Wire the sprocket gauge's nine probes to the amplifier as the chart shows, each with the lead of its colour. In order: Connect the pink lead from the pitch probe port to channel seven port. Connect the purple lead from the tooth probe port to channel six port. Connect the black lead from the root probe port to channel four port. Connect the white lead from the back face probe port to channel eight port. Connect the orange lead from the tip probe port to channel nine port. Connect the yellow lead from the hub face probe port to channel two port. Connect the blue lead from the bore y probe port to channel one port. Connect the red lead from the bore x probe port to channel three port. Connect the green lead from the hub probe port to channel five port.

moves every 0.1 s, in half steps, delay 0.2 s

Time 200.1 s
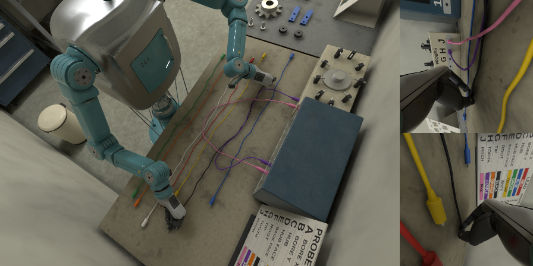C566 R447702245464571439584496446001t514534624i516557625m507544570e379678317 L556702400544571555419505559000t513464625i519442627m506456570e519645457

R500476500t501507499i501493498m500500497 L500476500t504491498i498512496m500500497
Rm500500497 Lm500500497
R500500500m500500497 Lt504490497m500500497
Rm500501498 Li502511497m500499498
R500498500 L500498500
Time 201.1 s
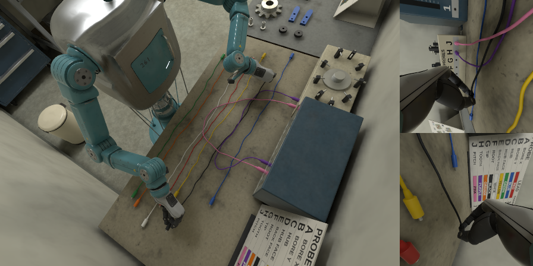C566 R448692246467570437587497451003t514534625i516558626m507545564e379676314 L556695400547570554422504563002t515466625i516442627m506455564e521641459

R559462563499466512500 L506476497512530503500
R563470563499466510500 L511476493512532503500
R567476566499466510500 L511478491510532503500
R569482568499466510500 L515480492510530503500e506470521
R569486566499466512500 L515484490510530503500e504470517
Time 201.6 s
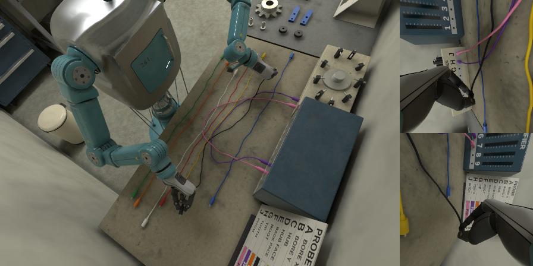C566 R463679260481566427598505479003t514534625i516558626m507545564e385673309 L557688398559566546443494582002t515466625i516442627m506455564e522635466

R569488566497466512500 L518486486510532503500
R567492566499466510500 L520490486510532503500
R567494566499466510500 L521492488510530503500
R569496566499466510500 L522494486510530503500
R571498564499466510500 L522496486510532503500
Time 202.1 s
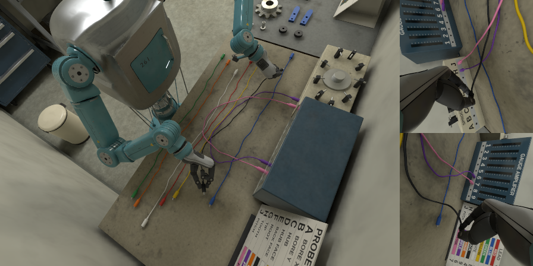C566 R483675278498563423598516510003t514534625i516558626m507545564e397671309 L562684395569564533469485594002t514466625i516442627m506455564e523628471

R571500564497466510500 L522500486512532503500
R571504564497466510500 L522502486512530503500
R572506562499464510500 L522502484510530503500
R572508560499464510500t502508497i501491497 L522506486510532503500
R572512560499466510500 L520508486510532503500
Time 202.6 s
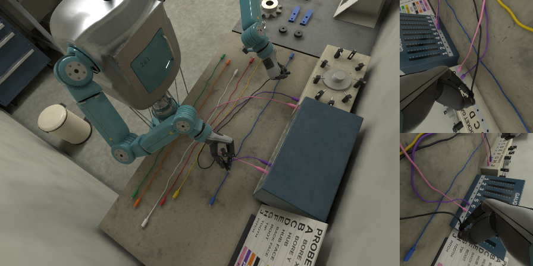C566 R503675296516562423588526539003t514534625i516558626m507545564e413668311 L568683390575563519497474597002t514466625i516442627m506455564e524624472

R574516559499466512500t502510497i501490497m500500499 L519510488510532503500
R574520557499466512500t502511497i502488496 L521512488512532503500e506476481
R575526553499466510500t502513496i502487495e553466512 L521514490512530503500e507476477
R572534544499466510500t502515495i502486494e549462512 L519516490510530503500
R563546527499468508500t502516495i502484494 L517520492510528503500
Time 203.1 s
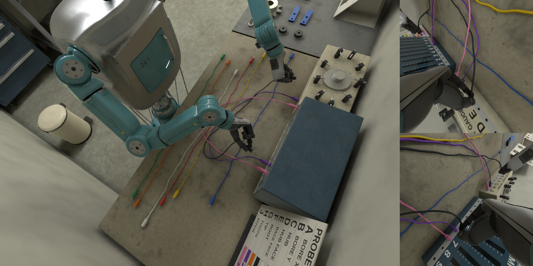C566 R526680314535564431566536566002t514534624i516557626m507545563e431661316 L575686386576565502528464589002t514466625i516442627m506455564e525618468

R553556514499472508500 L515524492508524501500
R536548500500484504500i503485495 L515526492504514500500
R519534494500494500500i503485494 L511526493502506500500
R506518497t502514495i502487495 L504516496
Rt502509497i501491497
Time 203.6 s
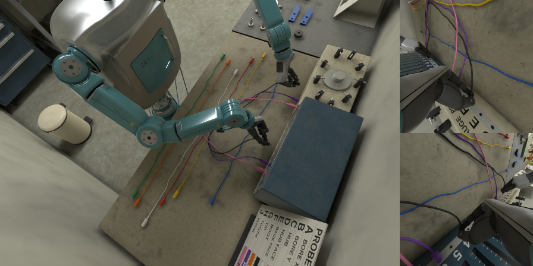C566 R540691319544565439547541578002t514534624i516557626m507545563e439655321 L579691383575566491545460580002t514466625i516442627m506455564e526619463

R500500500t502507498i501493498
Ri501493498
hold
hold
R505500494500502500500 L508500499498508498500
